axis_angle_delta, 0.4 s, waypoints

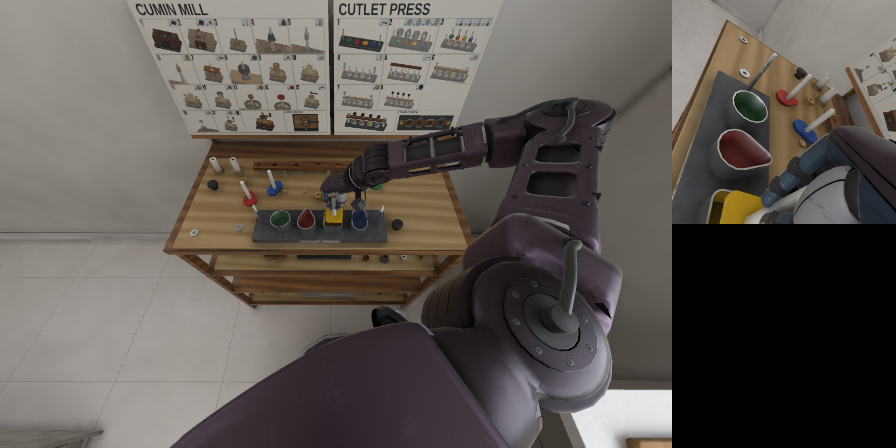R 436 -215 126, 0 0 -100, 84 55 0, 4, tips 12 29 105, 20 43 105, 5 47 106, -8 36 49, -18 34 44. Base. Head -30 57. Camera 111 -38 610, 47 -27 -84, -50 -87 0

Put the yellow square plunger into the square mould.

position: -0.2 0.4 -0.4; rotation: 0.18 -0.29 0.94 3.1; gripper: 0.0; thumb: 0.1 0.7 -0.2; index: 0.0 -0.4 -0.1; middle: 0.0 -0.4 -0.1; ring: 0.0 0.0 0.0; little: 0.0 0.0 0.0
base: 0.0 0.0 0.0
